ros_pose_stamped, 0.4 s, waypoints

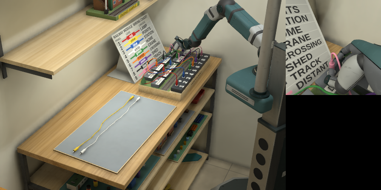R 795 30 890, 46 48 -75, 76 -65 5, 1, tips 19 34 107, 19 57 108, 7 45 62. Base. Camera -1199 1541 2102, 71 -47 -52, -55 -84 0
pose: {position: {x: 0.7946, y: 0.0303, z: 0.8900}, orientation: {x: -0.844, y: -0.401, z: -0.333, w: 0.126}}
gripper: {position: 0.0014}
thumb: {thumb_x: 0.0193, thumb_y: 0.0345, thumb_z: 0.1065}
index: {index_x: 0.0192, index_y: 0.0565, index_z: 0.1084}
middle: {middle_x: 0.0066, middle_y: 0.0452, middle_z: 0.0624}
base: {forward: 0.0000, left: 0.0000, turn_left: 0.000}

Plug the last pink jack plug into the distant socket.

pose: {position: {x: 0.7920, y: 0.0327, z: 0.8781}, orientation: {x: -0.845, y: -0.400, z: -0.329, w: 0.128}}
gripper: {position: 0.0000}
thumb: {thumb_x: 0.0204, thumb_y: 0.0553, thumb_z: 0.0944}
index: {index_x: 0.0223, index_y: 0.0374, index_z: 0.0952}
middle: {middle_x: 0.0066, middle_y: 0.0449, middle_z: 0.0631}
base: {forward: 0.0001, left: 0.0000, turn_left: 0.000}
